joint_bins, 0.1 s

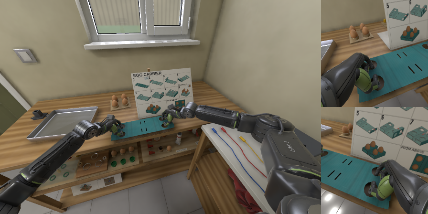R joints 71 52 -85 92 70 -35 55, 578 -177 10, 0 50 -86, 100 0 -1, 9, tips 18 31 106, 18 65 109, 6 45 62, -10 43 55, -22 42 50. L joints 51 34 -56 91 49 -54 57, 582 74 7, -1 -50 -86, -100 1 0, 9, tips 18 -31 106, 18 -65 108, 6 -45 62, -10 -43 55, -22 -42 50. Torso joints 336. Base. Camera 106 -25 518, 76 -22 -61, -28 -96 0

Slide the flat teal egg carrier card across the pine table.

126 127 128 127 127 130 128 0 128 129 128 128 128 128 128 128 128 128 128 128 128 128 128 127 128 128 127 127 130 127 0 128 128 128 128 128 128 128 128 128 128 128 128 128 128 128 128 128 128 128
